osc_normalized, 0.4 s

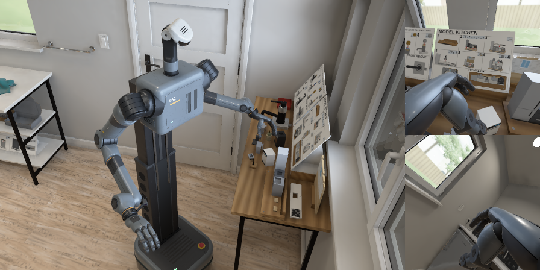R 401 -441 1074, 70 -13 -70, 69 -13 71, 63, tips 17 7 124, 27 86 125, 6 86 125, -16 86 121. L 265 528 1020, 53 -32 -79, -53 -85 -1, 74, tips 17 -1 124, 28 -91 125, 6 -92 125, -17 -92 121. Base. Camera 1100 -911 2240, -54 58 -61, 72 69 2

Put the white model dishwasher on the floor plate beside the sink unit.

[0.000, 0.000, 0.000, 0.000, 0.000, 0.000, -0.31, 0.000, 0.000, 0.000, 0.000, 0.000, 0.000, 0.000, 0.000, 0.000, 0.000, 0.000, 0.000, -0.003, 0.001, -0.301, 0.000, 0.000, 0.000, -0.54, 0.000, 0.000, 0.000, 0.000, 0.000, 0.000, 0.000, 0.000, 0.000, 0.000, 0.000, 0.000, -0.001, 0.000, 0.001]
